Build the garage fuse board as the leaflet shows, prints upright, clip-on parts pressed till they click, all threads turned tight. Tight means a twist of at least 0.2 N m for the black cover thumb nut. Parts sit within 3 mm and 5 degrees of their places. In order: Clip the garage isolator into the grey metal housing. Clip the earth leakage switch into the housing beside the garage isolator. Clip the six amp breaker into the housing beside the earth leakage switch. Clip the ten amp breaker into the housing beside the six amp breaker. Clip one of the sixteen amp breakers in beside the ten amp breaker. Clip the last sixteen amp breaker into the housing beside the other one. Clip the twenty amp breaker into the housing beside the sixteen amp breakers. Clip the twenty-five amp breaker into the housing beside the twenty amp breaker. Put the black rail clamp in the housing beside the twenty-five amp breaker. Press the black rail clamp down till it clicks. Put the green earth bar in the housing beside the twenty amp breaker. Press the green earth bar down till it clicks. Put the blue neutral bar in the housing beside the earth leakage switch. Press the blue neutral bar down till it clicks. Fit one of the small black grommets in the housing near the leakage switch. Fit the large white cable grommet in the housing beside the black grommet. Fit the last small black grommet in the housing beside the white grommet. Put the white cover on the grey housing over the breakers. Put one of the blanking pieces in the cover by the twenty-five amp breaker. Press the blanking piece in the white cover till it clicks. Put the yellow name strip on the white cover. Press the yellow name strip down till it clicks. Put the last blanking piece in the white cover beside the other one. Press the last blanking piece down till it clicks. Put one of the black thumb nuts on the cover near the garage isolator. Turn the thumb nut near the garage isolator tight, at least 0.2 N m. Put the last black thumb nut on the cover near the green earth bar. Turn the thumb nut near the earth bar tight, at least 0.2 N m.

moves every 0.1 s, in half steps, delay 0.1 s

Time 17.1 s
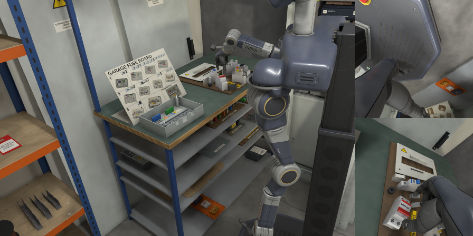C530 R550658655500600500464500593037t515511625i515583626m506544574r490540566l479539560e630634608 L555795487465538586454413519096t515512623i521394624m504394625r487393622l472396602e578677453

hold
hold
R502514498
R502532498
R502540496
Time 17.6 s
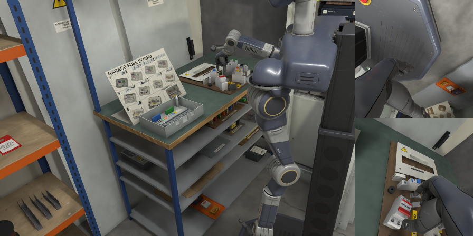C530 R550660655500600500464500593037t515511625i515583626m506544574r490540566l479539560e630634608 L555795487465538586454413519096t515512623i521394624m504394625r487393622l472396602e578677453

R502542496502500498500
R500538496
R500530498
R500516498
hold
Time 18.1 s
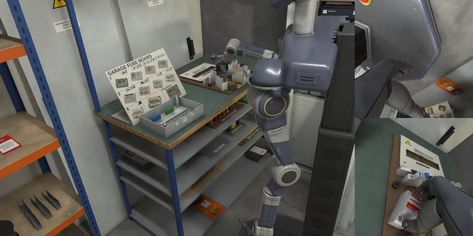C530 R550670655501600500464500593037t515511625i515583626m506544574r490540566l479539560e631640604 L555795487465538586454413519096t515512623i521394624m504394625r487393622l472396602e578677453

hold
Rt500506500i500496500
Ri500495500
Rt500506500i500495500
Rt500504500i500495500
Rt500504500i500494500
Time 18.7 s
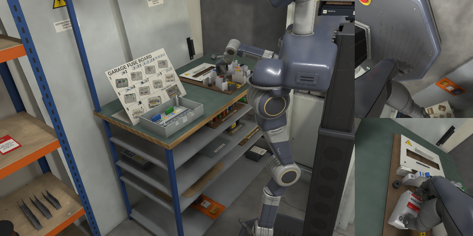C530 R550670655501600500464500593029t515517625i515578626m506544574r490540566l479539560e631641604 L555795487465538586454413519096t515512623i521394624m504394625r487393622l472396602e578677453

Rt500504500i500494500
Rt500501500i500498500
Rt501507499i501493499m500500499r500500499l500500499
Rt501513497i502487497m500500497r500500497l500500497
Rt501516496i502484496l501500497
R500494496m500500497r500500497e502492504
R500474496t501517497i501484497m500500497r500500497l501501498e502482510
R500448496m500500497r500500497l500500498
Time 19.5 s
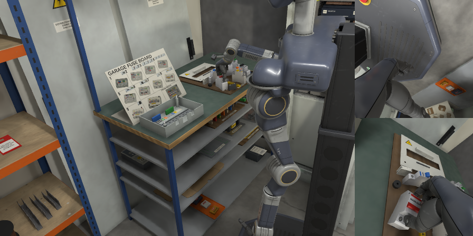C530 R550669655501600500464500593024t515519624i515574625m506544570r490540562l479540556e631639605 L555796487464538586454413519096t515512623i521394624m504394625r487393622l472396602e578677453

R489428483500498502500m500500497r500500497l500500498
R474422465500496500500m500500497r500500497l500500498
R453444444500494500500e465470522
R437472427500490500500m500500497r500501498l500501498e455482516
R432490417500490500500e447492512
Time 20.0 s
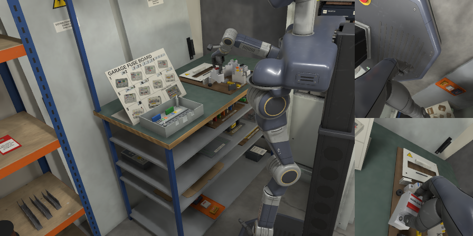C530 R542654646500600500460500592024t515520624i514574625m506544566r491540559l479540553e626633609 L555795487465538586454413519096t515512623i521394624m504394625r487393622l472396602e578677453

R430494417500490500500e442494509
R430496417500490500500i502483497m500501498r499501499l500501499e436496505
R430498417500490500500e432494503
R428498415500488500500e430492501
R430496417500490500500r500501499l500500499e424492496
